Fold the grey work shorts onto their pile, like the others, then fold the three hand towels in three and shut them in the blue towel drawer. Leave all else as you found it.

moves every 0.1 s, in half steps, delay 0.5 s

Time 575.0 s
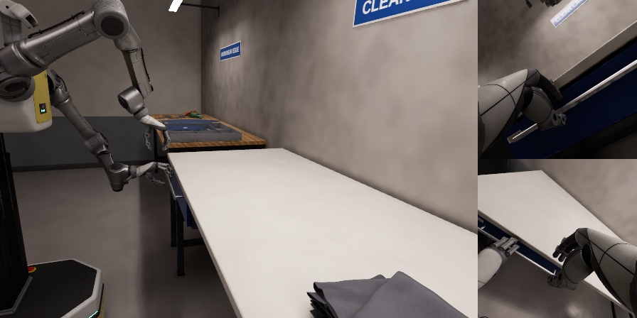C514 R412571562495600499594505533040t514523634i525579635m507578636r488579631e396452499 L412618596572564525440577478041t514474634i525425635m507410637r489424631e305585642

L462458499500500504500m500501500
L462456501e486496517
L462456503498500502500e488496517
L461456507498498504500e484496517
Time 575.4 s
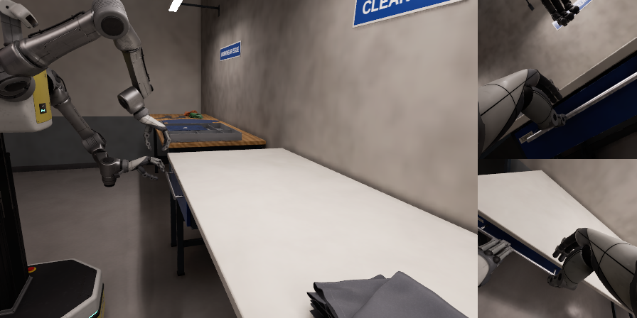C514 R412571562495600499594505533040t514523634i525579635m507578636r488579631e396452499 L403611594572565525439576478034t514474634i525425635m506423635r489424631e300585645

L461456509500498504500
L463458509500500504500
L467460509
L475468506500500502500
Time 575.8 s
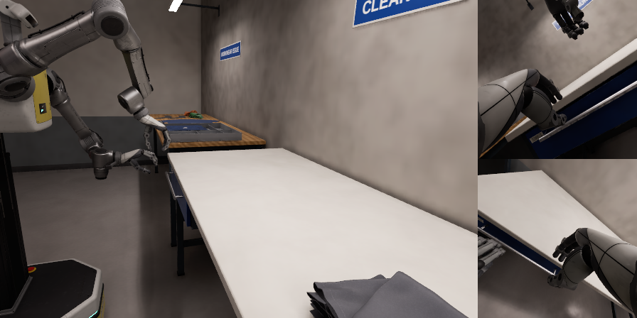C514 R412571562495600499594505533040t514523634i525579635m507578636r488579631e396452499 L395602594570567524436574478033t514474634i525425635m506425635r489424631e295585648

L484478505
L492488503
hold
hold
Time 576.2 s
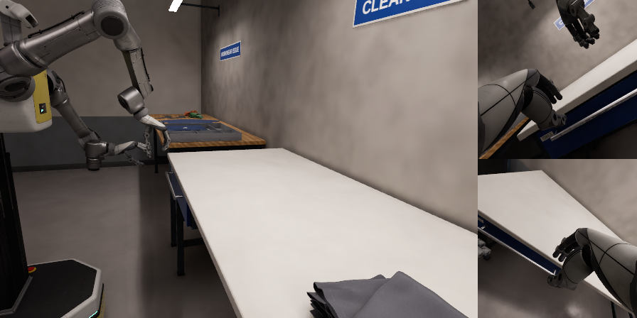C514 R412571562495600499594505533040t514523634i525579635m507578636r488579631e396452499 L387593595567570524434571477033t514474634i525425635m506425635r489424631e291584652

hold
R496496498t500497500i500503500m500503500r500503500 L496496500t500503500i500497500m500496500r500497500
R495494493t499494500i500506500m500507500r500506500 L494494499t499506500i500493500m500493500r500493500
R493490489t499491500i500509500m500510500r500509500 L492490503t499509500i500490500m500490500r500491500
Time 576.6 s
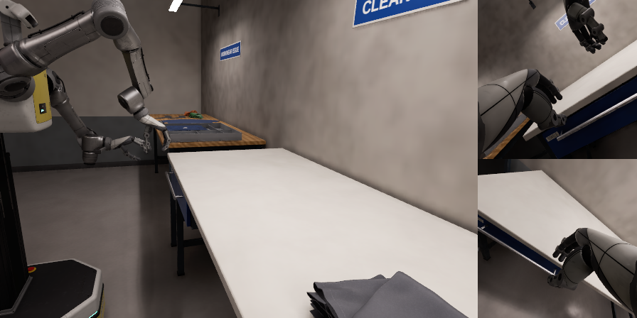C514 R412571562495600499594505533040t514523634i525579635m507578636r488579631e396452499 L384588596567571523433571477033t514474634i525425635m506425635r489424631e289584653

R491488485498500502500t498490500i500510500m500511500r500510500 L490488505t498511500i500489500m500490500r500490500e501494510
R487484483t498489500i500511500m500510500r500511500 L487484507t498511499i500490500m500489500r500489500e501492512
R488482481t498489500i500511500m500510500r500511500 L485482509t498511499i500490500m500489500r500489500
R488482481t498489499i500511500m500510500r500511500 L483482509t498511500i500489500m500489500r500489500
R486482481500500502500t498489499i500510500m500511500r500511500 L483482509t498511500i500489500m500490500r500490500
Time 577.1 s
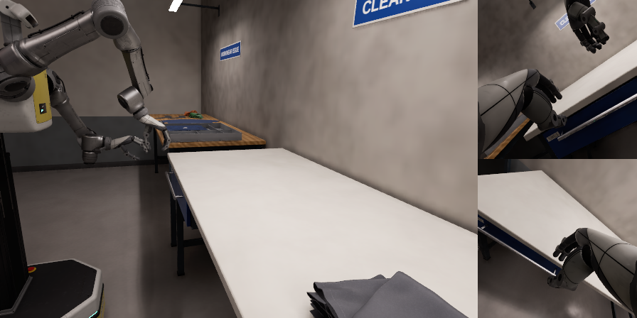C514 R412570562495600499594505533046t514520634i525582635m507582636r488582631e396452499 L383588597567571524433571477039t514477634i525422635m506421635r489421631e289584653

R486482481t498489500i500510500m500511500r500510500 L485482509t498511500i500489500m500490500r500490500
R488482479t498490499m500511499r500509500 L485482509t498510500i500490500m500489500r500490500
R488482479500500502500i499503500r500506500 L485482509t499509499i500492500m500490500r500492500
R488482481i500503500m500503500 L485482509i500495499r500494500
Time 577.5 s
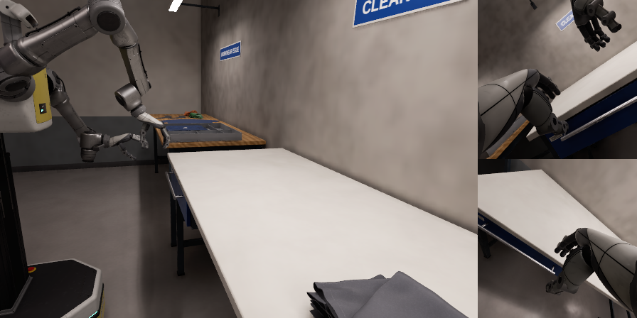C514 R410567558494600498594506533073t511507635i525596636m507595636r488596631e394449496 L381585598567571523433571477067t512490634i525408635m507407635r488407631e288582656

R486482481 L485480509
R488482481498500502500e492494473 L485482509r500498500e499492512
R488484481e497502468 L485484509
R489486483e499504468 L487486507
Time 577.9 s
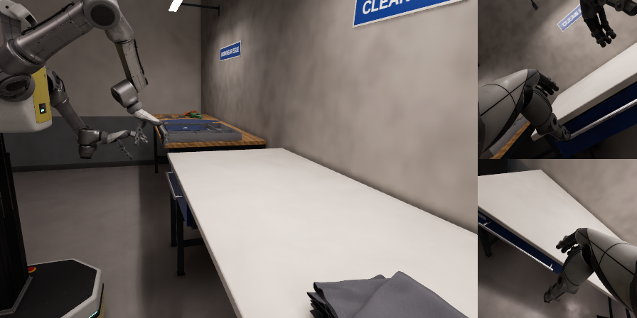C514 R408564554494600498594507533101t509492633i525609636m507610636r488610632e393446491 L378582600567571523433571477096t509505634i525392636m507394636r488393632e286582657

R493490487 L492488503
R495492493 L494492501
hold
hold
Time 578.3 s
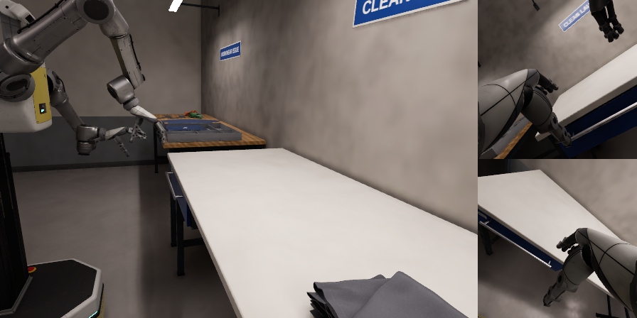C514 R405560550493600498594508533104t509490633i525611635m507613636r488613632e390443486 L375578602567571523433571477104t509510633i525391636m507387635r488387632e284581659

hold
hold
hold
hold
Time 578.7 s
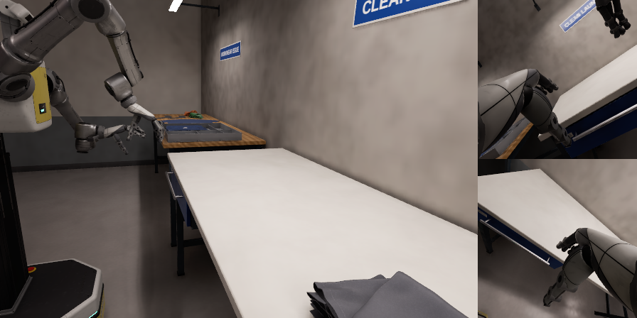C514 R404558548492600497594508533104t509490633i525610636m507613636r488613632e390443481 L373576603567571524433571477104t509510633i525391636m507387635r488387632e284580661

hold
hold
hold
hold
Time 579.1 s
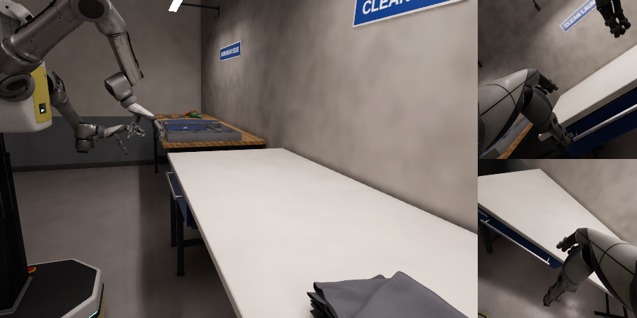C514 R404558548492600497594508533104t509490633i525610636m507613636r488613632e390443481 L373576603567571524433571477104t509510633i525391636m507387635r488387632e284580661

hold
hold
hold
hold
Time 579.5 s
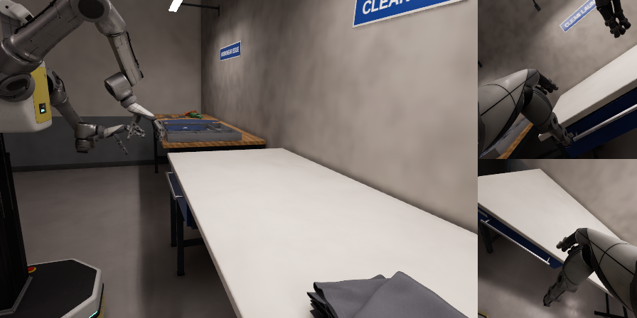C514 R404558548492600497594508533104t509490633i525610636m507613636r488613632e390443481 L373576603567571524433571477104t509510633i525391636m507387635r488387632e284580661

done
